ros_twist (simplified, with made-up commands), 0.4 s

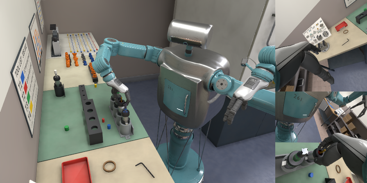R 474 -101 998, 0 0 -100, -43 90 0, 34, tips 15 23 124, 23 72 125, 6 72 125. L 339 411 1181, 0 0 -100, -100 0 0, 96, tips 15 12 123, 21 -106 124, 4 -106 125. Base. Camera 980 618 1604, -56 -65 -52, -77 63 4

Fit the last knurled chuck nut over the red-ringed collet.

right_twist: {linear: {x: 0.000, y: 0.000, z: -0.017}, angular: {x: 0.00, y: 0.00, z: 0.00}}
right_gripper: {position: 0.019}
right_thumb: {thumb_x: 0.000, thumb_y: 0.000, thumb_z: 0.000}
right_index: {index_x: 0.000, index_y: 0.000, index_z: 0.000}
right_middle: {middle_x: 0.000, middle_y: 0.000, middle_z: 0.000}
left_twist: {linear: {x: 0.000, y: 0.000, z: 0.000}, angular: {x: 0.00, y: 0.00, z: 0.00}}
left_gripper: {position: 0.096}
left_thumb: {thumb_x: 0.000, thumb_y: 0.000, thumb_z: 0.000}
left_index: {index_x: 0.000, index_y: 0.000, index_z: 0.000}
left_middle: {middle_x: 0.000, middle_y: 0.000, middle_z: 0.000}
cmd_vel: {linear: {x: 0.000, y: 0.000}, angular: {z: 0.000}}
